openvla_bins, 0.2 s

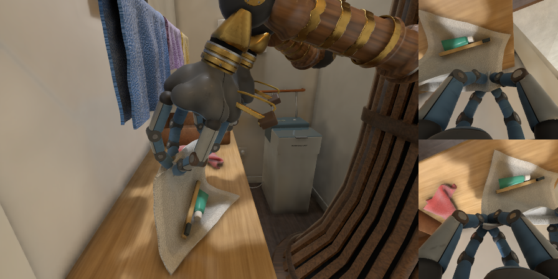R -3 -20 546, -40 85 35, -82 -16 -54, 5, tips 0 -13 176, 12 -3 175, -2 11 175, -14 3 176. L -61 40 388, -41 85 34, 40 50 -77, 14, tips 0 18 177, 16 0 175, 0 -15 175, -15 2 175. Base. Camera 1202, -3 -93 -36

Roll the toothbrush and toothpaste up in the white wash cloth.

123 133 135 131 118 126 0 128 128 128 128 128 128 128 128 128 128 128 128 131 135 133 132 117 126 0 128 128 128 128 128 128 128 128 128 128 128 128 128 128 128
